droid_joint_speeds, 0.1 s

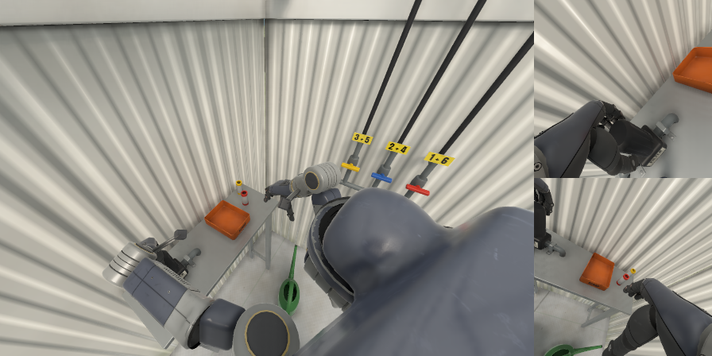R joints 95 23 -52 129 42 -105 -15, 338 -359 228, 0 0 -100, 100 0 0, 96, tips 15 -12 123, 21 106 124, 4 106 125, -13 107 122, -28 104 102. L joints -80 68 97 95 -53 -51 -24, 502 13 142, 0 0 -100, -100 4 0, 62, tips 15 -8 124, 21 -85 126, 4 -86 126, -12 -86 122, -28 -88 109. Torso joints 705. Base. Camera 91 -61 722, 53 -52 -68, -70 -71 0

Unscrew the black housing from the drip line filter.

[0.00, 0.00, 0.00, 0.00, 0.00, 0.00, 0.00, 0.00, 0.000, 0.000, 0.000, 0.000, 0.000, 0.000, 0.000, 0.000, 0.000, 0.000, 0.000, 0.000, 0.000, 0.000, 0.000, 0.54, -0.35, -0.31, -0.01, 1.28, -1.21, -2.00, 0.35, 0.000, 0.000, 0.000, 0.000, 0.000, 0.000, 0.000, 0.000, 0.000, 0.000, 0.000, 0.000, 0.000, 0.000, 0.000, 0.000, 0.000, 0.000, 0.00]
